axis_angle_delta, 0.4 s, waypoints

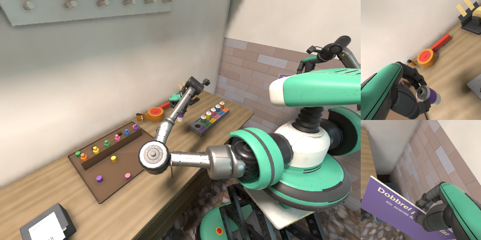R 395 -394 342, 0 0 -100, 94 -33 0, 0, tips 16 39 124, 25 53 126, 7 52 125, -10 43 56, -22 42 51. L 475 294 216, 3 -3 -100, -93 -37 -2, 26, tips 15 -25 124, 24 -67 125, 6 -65 125, -10 -43 56, -22 -42 51. Base. Camera -177 538 717, 72 -27 -63, -34 -94 2

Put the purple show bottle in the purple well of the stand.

right position: 0.0 0.0 0.0; rotation: 0.99 0.09 0.13 0.1; thumb: 0.3 1.9 -0.8; index: -0.3 -0.8 -0.3; middle: -0.1 -1.0 -0.5; ring: 0.0 -0.1 0.0; little: 0.0 0.0 0.0
left position: 2.3 -9.3 -2.7; rotation: -0.08 -0.01 -1.00 4.9; gripper: 1.2; thumb: 0.1 -1.5 -0.3; index: -0.1 0.7 -0.2; middle: 0.0 0.5 -0.1; ring: 0.0 0.0 0.0; little: 0.0 0.0 0.0
base: 0.0 0.0 -0.1
